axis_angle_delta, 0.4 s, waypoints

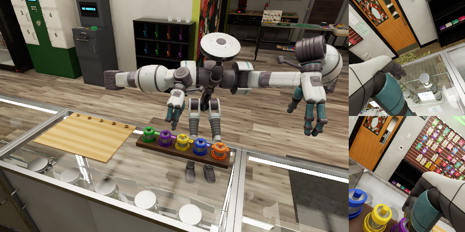R 697 -289 131, 39 -15 -91, 86 -30 42, 0, tips 29 54 100, 26 60 153, 8 55 93. L 832 173 264, 0 0 -100, -100 0 0, 119, tips 21 14 152, 30 -130 154, 6 -130 154. Base. Camera 1462 -301 678, -84 2 -54, 1 100 2

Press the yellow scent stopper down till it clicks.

right position: 1.4 4.0 -1.0; rotation: -0.46 0.84 -0.28 0.2; thumb: 0.0 0.0 0.0; index: 0.0 -0.3 -0.1; middle: 0.0 0.0 0.0
left position: -0.1 0.0 0.1
base: 0.0 0.0 0.0
